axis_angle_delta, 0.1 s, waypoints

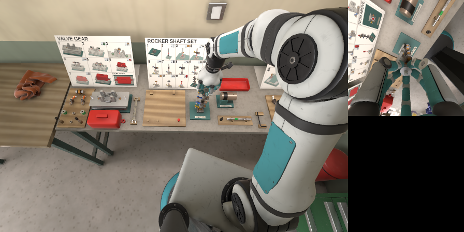R 487 234 1045, 0 0 -100, -100 10 0, 22, tips 0 -21 146, 18 -7 147, 11 15 147, -10 15 147, -18 -6 147. Base. Camera 0 211 1705, 41 16 -90, 36 -93 0

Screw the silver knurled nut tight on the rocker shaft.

position: 0.0 0.0 0.0; rotation: 0.00 0.00 -1.00 48.0; gripper: 0.8; thumb: 0.0 0.3 -0.1; index: -0.4 0.2 -0.3; middle: -0.4 -0.5 -0.3; ring: 0.3 -0.4 -0.2; little: 0.4 0.2 -0.2
